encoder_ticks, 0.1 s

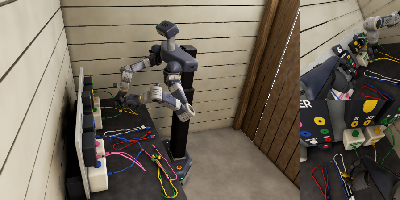R joints -23 80 -67 60 54 -100 126, 451 218 194, -16 48 -86, 65 -61 -46, 8, tips 15 36 124, 23 60 125, 5 58 125, -10 42 56, -22 42 51. L joints 86 73 -45 80 111 -98 -37, 409 429 334, 13 -33 -94, -76 58 -31, 23, tips 15 -28 124, 24 -66 125, 6 -66 125, -9 -40 66, -21 -39 59. Torso joints 600. Base. Camera 580 1482 1014, -22 -83 -51, -97 25 2
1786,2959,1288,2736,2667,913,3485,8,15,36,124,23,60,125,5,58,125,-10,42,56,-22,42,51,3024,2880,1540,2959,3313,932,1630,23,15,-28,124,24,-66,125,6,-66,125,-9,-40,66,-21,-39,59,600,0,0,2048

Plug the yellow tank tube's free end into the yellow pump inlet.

1795,2963,1325,2717,2673,906,3546,0,17,56,116,22,50,121,5,48,120,-10,42,56,-22,42,51,3024,2880,1540,2959,3313,932,1630,23,15,-28,124,24,-65,125,6,-66,125,-10,-40,65,-21,-39,59,599,0,0,2048
